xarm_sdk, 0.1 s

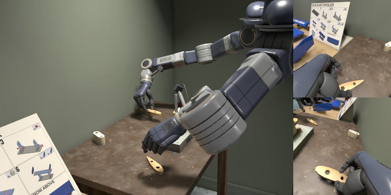R 549 -297 55, -33 20 -92, 52 85 0, 12, tips 16 26 124, 16 62 126, 7 44 69, -9 40 61, -20 38 55. L 424 135 83, 32 -39 -86, -78 -63 0, 37, tips 15 -11 124, 15 -82 125, 7 -43 74, -10 -40 66, -21 -39 60. Base. Camera 242 918 509, 24 -92 -30, -97 -23 -6
right.set_servo_cartesian([549.0, -297.0, 54.7, -180.0, -22.9, 148.7])
right.set_gripper_position(103)
right.move_thumb(15.6, 26.4, 124.4)
right.move_index(16.4, 62.4, 125.6)
right.move_middle(6.6, 43.6, 68.9)
right.move_ring(-9.5, 39.8, 60.8)
right.move_little(-20.3, 38.1, 54.6)
left.set_servo_cartesian([423.7, 134.7, 83.2, -179.9, -30.2, -50.9])
left.set_gripper_position(328)
left.move_thumb(14.8, -10.9, 124.3)
left.move_index(14.7, -82.5, 125.2)
left.move_middle(6.6, -43.2, 74.1)
left.move_ring(-9.7, -39.9, 65.6)
left.move_little(-21.2, -39.1, 59.6)
base.move(0.0, 0.0, 0.0)

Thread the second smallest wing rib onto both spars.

right.set_servo_cartesian([548.8, -297.1, 55.6, -180.0, -23.0, 148.8])
right.set_gripper_position(0)
right.move_thumb(16.3, 41.7, 120.5)
right.move_index(17.7, 48.3, 121.0)
right.move_middle(6.4, 43.6, 69.3)
right.move_ring(-9.6, 40.0, 60.7)
right.move_little(-19.8, 38.0, 54.5)
left.set_servo_cartesian([423.9, 135.0, 84.4, -179.9, -30.2, -50.9])
left.set_gripper_position(329)
left.move_thumb(14.5, -10.8, 124.3)
left.move_index(14.7, -82.6, 125.2)
left.move_middle(6.6, -43.2, 74.2)
left.move_ring(-9.7, -39.9, 65.7)
left.move_little(-21.0, -39.1, 59.7)
base.move(-0.1, 0.0, 0.0)
